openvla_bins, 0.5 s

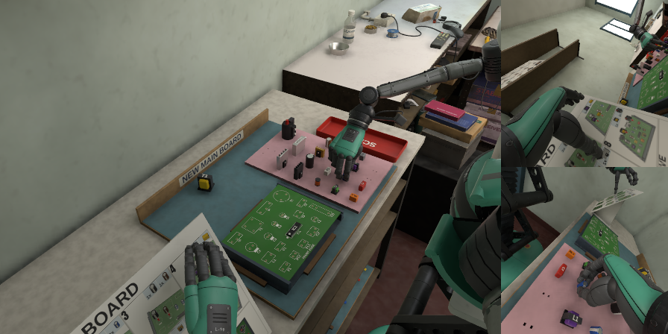R 270 22 1104, -1 81 59, -60 46 -65, 4, tips 15 38 124, 24 57 125, 6 57 125, -10 40 61, -21 40 55. L -72 193 631, -37 2 93, -15 98 -8, 96, tips 15 12 123, 21 -106 124, 4 -106 125, -13 -107 122, -28 -104 102. Base. Camera 765, -3 -78 -63

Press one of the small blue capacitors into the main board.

112 115 100 130 161 156 0 128 129 127 128 128 128 128 128 128 128 128 126 128 129 126 128 128 128 128 128 128 255 128 128 128 128 128 128 128 128 128 128 128 128 128 128 128 128 128 128
